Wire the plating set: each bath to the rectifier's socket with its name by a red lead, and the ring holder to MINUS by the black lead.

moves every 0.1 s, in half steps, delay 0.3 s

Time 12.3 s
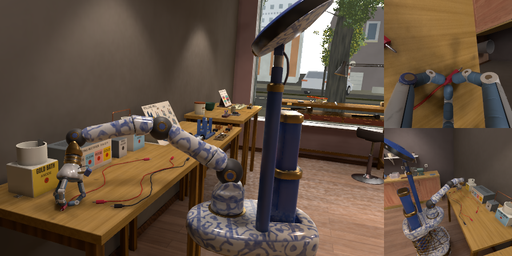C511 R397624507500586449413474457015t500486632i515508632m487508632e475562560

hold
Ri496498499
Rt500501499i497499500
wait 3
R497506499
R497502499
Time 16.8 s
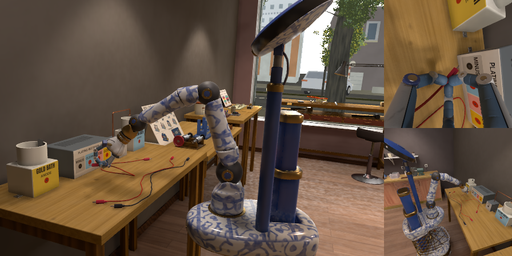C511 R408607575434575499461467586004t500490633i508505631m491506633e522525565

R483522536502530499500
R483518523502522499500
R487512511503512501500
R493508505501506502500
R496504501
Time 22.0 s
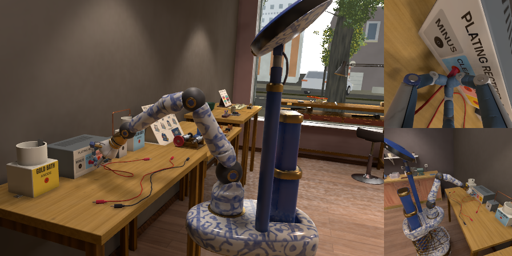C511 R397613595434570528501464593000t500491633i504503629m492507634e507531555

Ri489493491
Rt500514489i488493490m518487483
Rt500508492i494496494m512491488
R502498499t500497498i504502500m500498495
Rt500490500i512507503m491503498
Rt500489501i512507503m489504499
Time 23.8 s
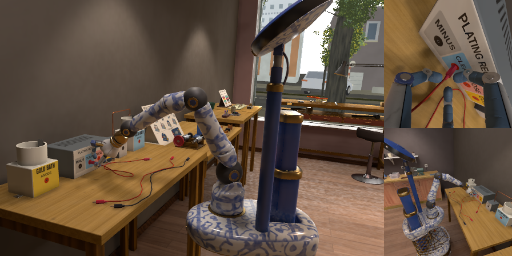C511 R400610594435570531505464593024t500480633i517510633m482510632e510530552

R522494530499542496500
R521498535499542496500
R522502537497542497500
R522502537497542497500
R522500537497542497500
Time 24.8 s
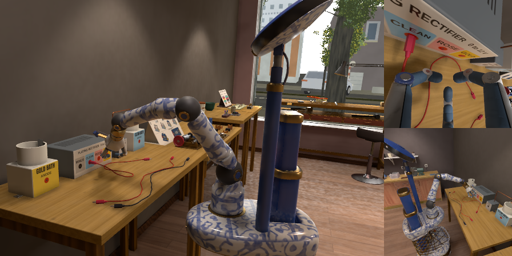C511 R413606609472575560563467570024t500480633i517510633m482510632e501539536

R522502537496540499500
R522502537496540499500
R522502537496542499500
R524502536496542499500
R524500536496542499500
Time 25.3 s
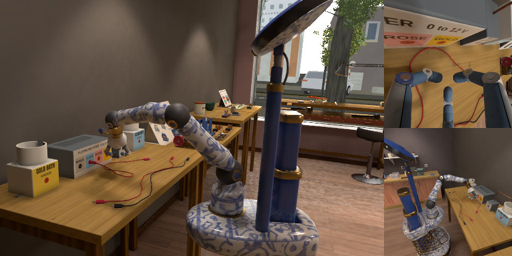C511 R420606619495578563584469544024t500480633i517510633m482510632e492546538

R523500534496540501500
R522502537496540501500
R524500536496542501500
R524502536494542502500
R523502534495542504500
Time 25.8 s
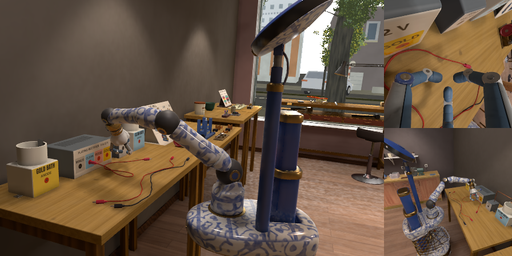C511 R426607628518580557595470512024t500480633i517510633m482510632e482554546

R524506536497540503500
R521510535497540503500
R521516535497540503500
R523520534497542503500
R523524534497540503500
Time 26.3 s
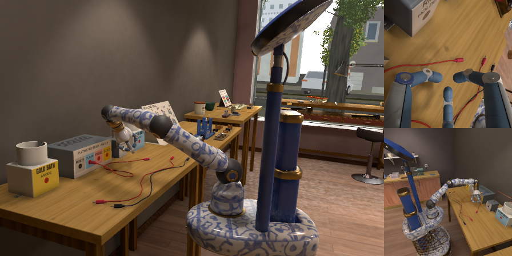C511 R433607636535583544593473477024t500480633i517510633m482510632e476561560

R522524530497536503500
R515520524497528503500
R510512516499518503500
R505506509499510503500
hold
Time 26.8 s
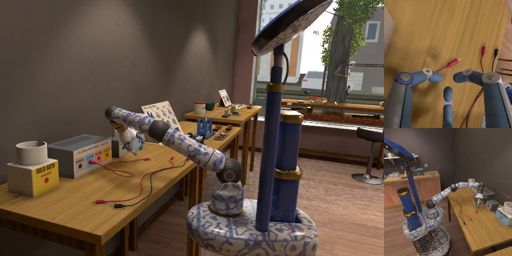C511 R439613644545585527581474447024t500480633i517510633m482510632e473570576

R501500502500502500500
R500500500
hold
hold
hold
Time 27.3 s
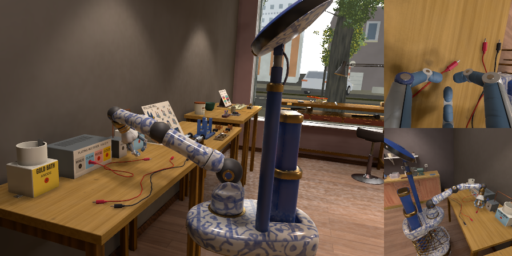C511 R440615646547586522575475439024t500480633i517510633m482510632e473572581

R510510505500504500500
R521522511500508500500
R526532514500508500500
R526534512500508500500
R518534508500506500500
R508530504
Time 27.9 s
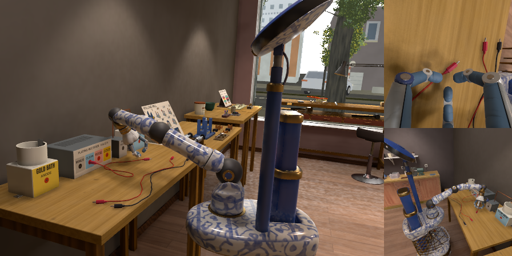C511 R442617647547586521574474437024t500480633i517510633m482510632e473572581

R500520500
R499512498
hold
Rm499499501
hold
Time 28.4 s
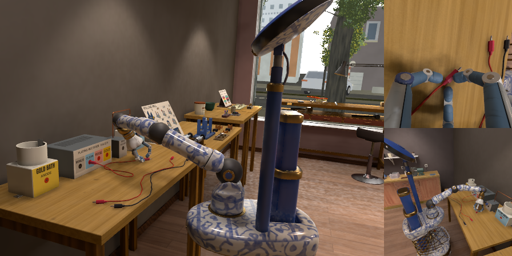C511 R446624649548586519571475434023t500480632i517510633m483510632e472572579

hold
Rt500504501i496498500m503497501
hold
Rt500504501i495498500m503497501
Rt500504501i499500500m503497501
Rt500504500m503497500
R500510500t500504500m504497500
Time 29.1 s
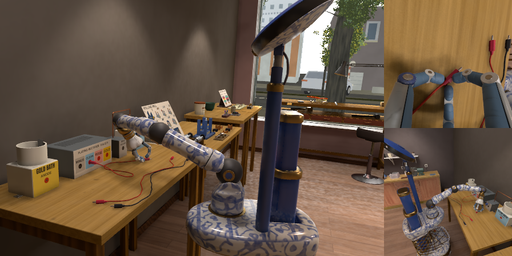C511 R446624649547586519571476434017t500484632i515509633m486509632e473572579

R500510500t500500499i497499498m501498498
Rt500501498i494497497m502497497
hold
Ri496498499
hold
hold
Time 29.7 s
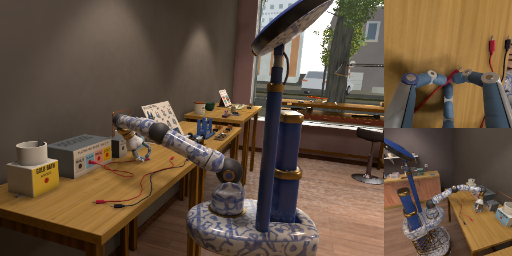C511 R446624649548586519571475434011t500488631i514508631m490507631e472572579

Ri499499501
hold
R500506500
R500500500
R500488500499496498500
R498470501502488493500i499499501
R498452501504482488500t500502499i496498499m502498499
R498442501507476485500t500503499i496498498m503498499
R500448500508476487500t500502500
R500466500505484492500t500503499i497499499m505497498
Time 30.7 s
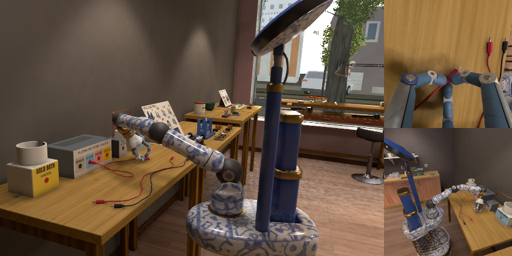C511 R446622650549585521573474437008t500488631i512507631m490506631e473572579

R500486500t500504498i496498499m506496497
R500496500501498497500m506496496
R500500500t500505498i497498499
Rt500505497m506495495
Ri498499499
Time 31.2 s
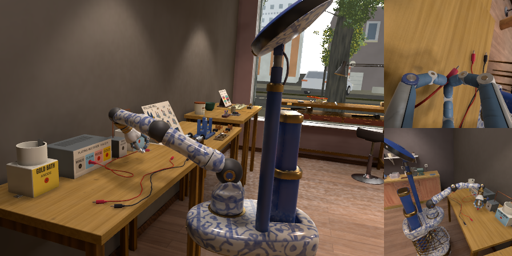C511 R446611650552579532579470447005t500489632i508505629m491506632e473569575

Ri499499500m506495496
Rt500504498i499500500m505495496
R501498504500494500500
R502496510500488500500m505496496
R504492516500478500500i500500501m504496497
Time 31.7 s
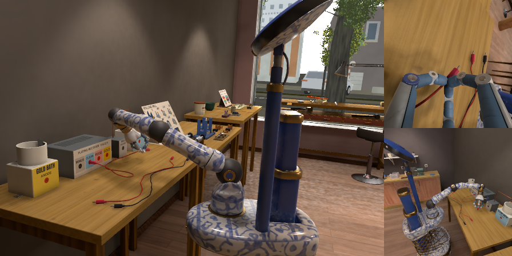C511 R446611650552579533579469447002t500490632i506503629m492506632e473569575

R504492522500472500500t500503498i501500501
R505490526502466499500
R505488530502462499500t500503499i501501501m503497498
R505488530502460499500
R505490530502460499500
